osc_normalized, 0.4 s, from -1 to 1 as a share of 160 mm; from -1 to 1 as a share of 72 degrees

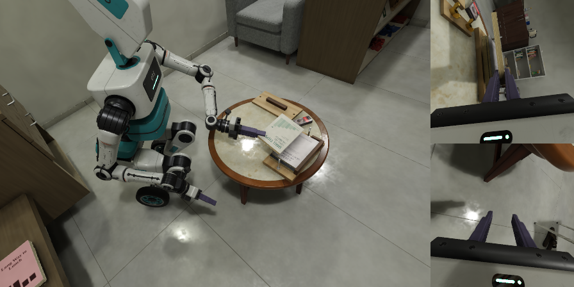R 334 -323 322, 57 0 -82, 71 -49 50, 50. L 605 -75 525, 96 -21 -19, 16 -14 98, 13. Base. Camera 539 -797 1364, -15 62 -77, 99 6 -14

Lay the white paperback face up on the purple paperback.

[0.000, 0.000, 0.000, 0.000, 0.000, 0.000, 0.23, 0.177, -0.170, -0.071, 0.005, -0.011, 0.008, 1.00, 0.000, 0.000, 0.000]
